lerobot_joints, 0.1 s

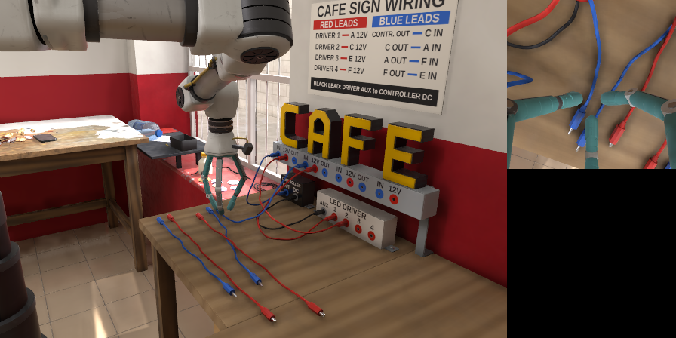R joints 92 20 -114 106 84 -67 -85, 520 8 31, 0 0 -100, -99 15 0, 24, tips 0 -19 200, 16 9 199, -16 9 199. Torso joints 387. Base. Camera 54 -809 433, 54 78 -30, 82 -57 0
{"j1.pos": 91.8, "j2.pos": 20.4, "j3.pos": -114.2, "j4.pos": 105.5, "j5.pos": 83.5, "j6.pos": -66.9, "j7.pos": -84.7, "grip.pos": 14, "thumb_x.pos": 0.0, "thumb_y.pos": -18.5, "thumb_z.pos": 199.6, "index_x.pos": 16.2, "index_y.pos": 9.4, "index_z.pos": 199.2, "middle_x.pos": -15.5, "middle_y.pos": 9.2, "middle_z.pos": 199.4, "t1.pos": 386.8, "forward.pos": 0.0, "left.pos": 0.0, "turn_left.pos": 0.0}

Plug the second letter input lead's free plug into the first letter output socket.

{"j1.pos": 90.9, "j2.pos": 20.6, "j3.pos": -115.5, "j4.pos": 104.6, "j5.pos": 83.0, "j6.pos": -65.2, "j7.pos": -86.6, "grip.pos": 14, "thumb_x.pos": 0.0, "thumb_y.pos": -18.3, "thumb_z.pos": 199.6, "index_x.pos": 16.0, "index_y.pos": 9.5, "index_z.pos": 199.3, "middle_x.pos": -15.4, "middle_y.pos": 9.3, "middle_z.pos": 199.4, "t1.pos": 386.8, "forward.pos": 0.0, "left.pos": 0.0, "turn_left.pos": 0.0}
